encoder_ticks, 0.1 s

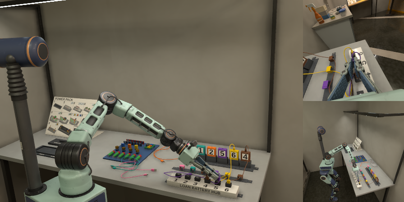R joints -26 66 -61 107 5 7 72, 536 -369 926, 19 -80 -57, -97 -22 -2, 6. Torso joints 359. Base. Camera -613 -987 1644, 74 63 -26, 64 -77 -6
1748,2801,1352,3261,2107,2127,2868,6,359,0,0,2048

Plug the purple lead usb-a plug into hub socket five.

1755,2800,1358,3258,2107,2125,2867,0,359,0,0,2048
